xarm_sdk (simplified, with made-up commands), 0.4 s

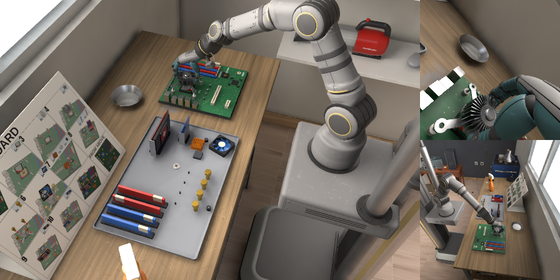R 562 -152 68, 1 0 -100, 100 1 0, 52, tips 13 7 105, 18 71 105, 4 71 106. Base. Camera 207 797 926, 18 -63 -76, -95 -31 3
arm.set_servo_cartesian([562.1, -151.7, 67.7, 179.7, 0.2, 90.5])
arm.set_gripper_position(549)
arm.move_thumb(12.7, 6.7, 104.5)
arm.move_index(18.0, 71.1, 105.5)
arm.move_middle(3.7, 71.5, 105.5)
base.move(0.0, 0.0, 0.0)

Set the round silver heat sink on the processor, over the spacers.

arm.set_servo_cartesian([561.7, -151.1, 54.9, 179.7, 0.2, 90.0])
arm.set_gripper_position(396)
arm.move_thumb(13.5, 18.3, 104.5)
arm.move_index(17.7, 63.5, 105.2)
arm.move_middle(3.7, 67.1, 105.2)
base.move(0.0, 0.1, 0.0)
